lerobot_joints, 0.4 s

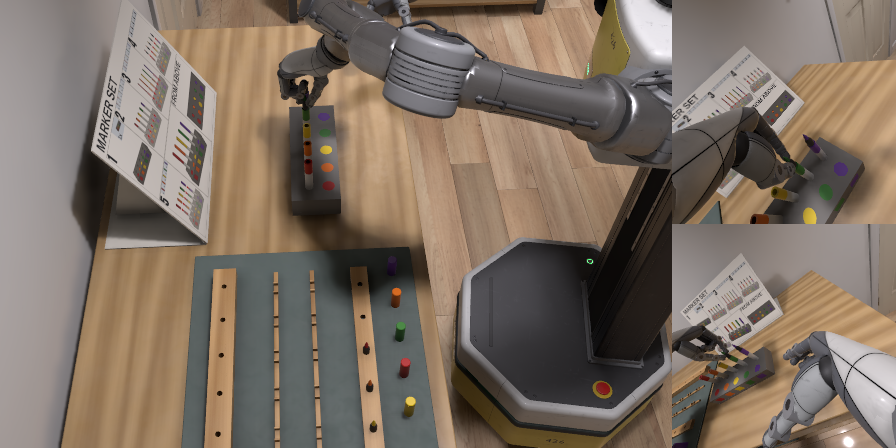R joints 30 81 -40 118 -87 28 -103, 526 -187 139, -2 90 -43, 91 -16 -38, 104, tips 9 -10 133, 25 112 135, 6 113 135, -11 113 131. L joints 108 42 -104 92 -104 49 -109, 662 18 141, 0 0 -100, -98 20 0, 0, tips 17 -41 134, 17 -61 134, 7 -48 78, -11 -44 69. Torso joints 660. Base. Camera 460 1104 1145, 8 -62 -78, -99 -13 0
{"right_j1.pos": 30.0, "right_j2.pos": 80.9, "right_j3.pos": -39.7, "right_j4.pos": 117.6, "right_j5.pos": -86.9, "right_j6.pos": 28.4, "right_j7.pos": -103.3, "right_grip.pos": 100, "right_thumb_x.pos": 8.8, "right_thumb_y.pos": -10.0, "right_thumb_z.pos": 133.1, "right_index_x.pos": 24.8, "right_index_y.pos": 112.3, "right_index_z.pos": 134.9, "right_middle_x.pos": 6.5, "right_middle_y.pos": 112.7, "right_middle_z.pos": 135.3, "right_ring_x.pos": -11.4, "right_ring_y.pos": 113.1, "right_ring_z.pos": 131.3, "left_j1.pos": 108.1, "left_j2.pos": 42.4, "left_j3.pos": -104.1, "left_j4.pos": 91.9, "left_j5.pos": -103.6, "left_j6.pos": 49.1, "left_j7.pos": -108.9, "left_grip.pos": 0, "left_thumb_x.pos": 17.0, "left_thumb_y.pos": -40.6, "left_thumb_z.pos": 133.6, "left_index_x.pos": 17.4, "left_index_y.pos": -61.4, "left_index_z.pos": 134.4, "left_middle_x.pos": 7.1, "left_middle_y.pos": -47.6, "left_middle_z.pos": 78.1, "left_ring_x.pos": -10.8, "left_ring_y.pos": -43.7, "left_ring_z.pos": 69.4, "t1.pos": 659.8, "forward.pos": 0.0, "left.pos": 0.0, "turn_left.pos": 0.0}

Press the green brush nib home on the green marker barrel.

{"right_j1.pos": 30.1, "right_j2.pos": 80.9, "right_j3.pos": -39.7, "right_j4.pos": 117.5, "right_j5.pos": -86.9, "right_j6.pos": 28.4, "right_j7.pos": -103.3, "right_grip.pos": 100, "right_thumb_x.pos": 8.8, "right_thumb_y.pos": -9.9, "right_thumb_z.pos": 133.1, "right_index_x.pos": 24.9, "right_index_y.pos": 112.2, "right_index_z.pos": 134.9, "right_middle_x.pos": 6.5, "right_middle_y.pos": 112.7, "right_middle_z.pos": 135.4, "right_ring_x.pos": -11.4, "right_ring_y.pos": 113.0, "right_ring_z.pos": 131.4, "left_j1.pos": 107.7, "left_j2.pos": 42.0, "left_j3.pos": -104.2, "left_j4.pos": 91.8, "left_j5.pos": -104.3, "left_j6.pos": 48.8, "left_j7.pos": -108.4, "left_grip.pos": 0, "left_thumb_x.pos": 17.8, "left_thumb_y.pos": -54.7, "left_thumb_z.pos": 128.9, "left_index_x.pos": 19.3, "left_index_y.pos": -48.1, "left_index_z.pos": 129.8, "left_middle_x.pos": 7.2, "left_middle_y.pos": -47.6, "left_middle_z.pos": 73.7, "left_ring_x.pos": -10.8, "left_ring_y.pos": -43.7, "left_ring_z.pos": 65.5, "t1.pos": 659.8, "forward.pos": 0.0, "left.pos": 0.0, "turn_left.pos": 0.0}
